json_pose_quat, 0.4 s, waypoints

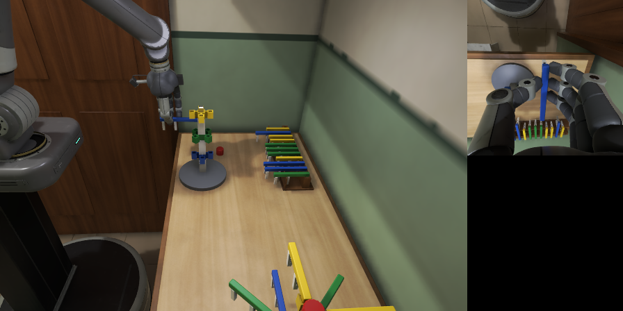R 441 212 193, 7 8 -99, 0 100 8, 6, tips 0 -16 175, 30 13 178, 0 13 177, -30 13 178. Base. Camera 594 -698 675, 7 81 -58, 100 -6 4
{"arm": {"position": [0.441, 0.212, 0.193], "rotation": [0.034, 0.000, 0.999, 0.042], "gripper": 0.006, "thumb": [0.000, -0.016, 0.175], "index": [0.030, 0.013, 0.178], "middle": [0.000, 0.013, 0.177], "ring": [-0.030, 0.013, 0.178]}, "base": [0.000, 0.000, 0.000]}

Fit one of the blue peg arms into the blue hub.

{"arm": {"position": [0.411, 0.117, 0.168], "rotation": [0.032, -0.024, 0.998, 0.056], "gripper": 0.000, "thumb": [0.000, 0.005, 0.165], "index": [0.030, 0.001, 0.173], "middle": [0.000, 0.002, 0.173], "ring": [-0.030, 0.002, 0.173]}}
